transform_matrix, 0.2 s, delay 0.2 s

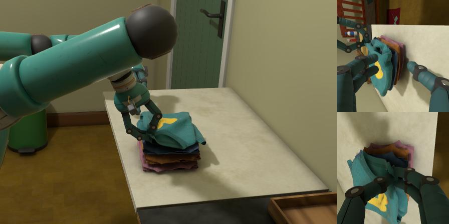R 474 -188 874, 40 -16 -90, -81 40 -43, 0, tips 0 -6 141, 12 8 145, -12 8 145. L 549 -21 877, -30 -76 -57, 21 53 -82, 50, tips 0 34 146, 12 -33 147, -12 -33 146. Base. Camera -127 -1062 1418, 55 73 -41, 81 -58 6
right matrix: -0.429 -0.811 0.397 0.474 -0.903 0.401 -0.157 -0.188 -0.032 -0.426 -0.904 0.874; gripper: 0.000; thumb: 0.000 -0.006 0.141; index: 0.012 0.008 0.145; middle: -0.012 0.008 0.145
left matrix: -0.929 0.210 -0.304 0.549 0.370 0.533 -0.761 -0.021 0.002 -0.820 -0.572 0.877; gripper: 0.050; thumb: 0.000 0.034 0.146; index: 0.012 -0.033 0.147; middle: -0.012 -0.033 0.146
base: 0.000 0.000 0.000

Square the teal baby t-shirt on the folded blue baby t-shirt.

right matrix: -0.433 -0.766 0.475 0.468 -0.901 0.389 -0.194 -0.189 -0.036 -0.512 -0.858 0.873; thumb: 0.000 0.011 0.132; index: 0.012 -0.007 0.137; middle: -0.012 -0.008 0.137
left matrix: -0.929 0.210 -0.304 0.549 0.370 0.532 -0.762 -0.021 0.002 -0.820 -0.572 0.876; index: 0.012 -0.033 0.146
